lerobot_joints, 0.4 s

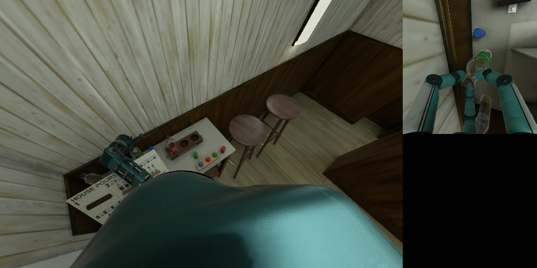R joints -32 21 84 -43 -65 -117, 573 207 1002, 34 6 -94, -87 40 -29, 22, tips 0 -19 152, 17 10 152, -17 10 152. Torso joints 835. Base. Camera 92 -28 1715, 47 -22 -85, -41 -91 0
{"j1.pos": -32.1, "j2.pos": 20.8, "j3.pos": 84.4, "j4.pos": -42.7, "j5.pos": -64.8, "j6.pos": -116.7, "grip.pos": 15, "thumb_x.pos": 0.0, "thumb_y.pos": -19.1, "thumb_z.pos": 152.3, "index_x.pos": 17.1, "index_y.pos": 9.9, "index_z.pos": 152.2, "middle_x.pos": -17.0, "middle_y.pos": 9.8, "middle_z.pos": 152.4, "t1.pos": 835.4, "forward.pos": 0.0, "left.pos": 0.0, "turn_left.pos": 0.0}

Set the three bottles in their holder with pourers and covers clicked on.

{"j1.pos": -31.4, "j2.pos": 23.4, "j3.pos": 87.8, "j4.pos": -38.9, "j5.pos": -70.9, "j6.pos": -123.2, "grip.pos": 4, "thumb_x.pos": 0.0, "thumb_y.pos": 0.8, "thumb_z.pos": 141.6, "index_x.pos": -8.4, "index_y.pos": -4.4, "index_z.pos": 135.7, "middle_x.pos": 9.2, "middle_y.pos": -5.3, "middle_z.pos": 135.1, "t1.pos": 835.5, "forward.pos": 0.0, "left.pos": 0.0, "turn_left.pos": 0.0}
